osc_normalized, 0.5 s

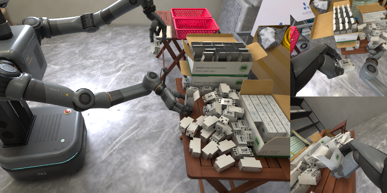R 816 -229 539, 90 -21 -37, -23 -97 -1, 52, tips 17 10 124, 26 79 125, 6 78 125, -13 40 67. L 710 61 738, -28 -41 -87, -93 -12 36, 26, tips 16 -28 124, 26 -71 125, 6 -71 125, -14 -43 57. Camera 508 -893 1216, 11 74 -66, 99 -15 0

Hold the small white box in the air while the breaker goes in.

[0.000, -0.006, -0.002, 0.000, 0.000, 0.000, 0.27, 0.006, 0.050, -0.007, -0.004, -0.021, -0.006, 0.000, -0.018, -0.005, 0.000, -0.005, -0.019, 0.000, 0.000, 0.000, 0.000, 0.000, 0.000, 0.78, 0.000, 0.000, 0.000, 0.000, 0.000, 0.000, 0.000, 0.000, 0.000, 0.000, 0.000, 0.000]
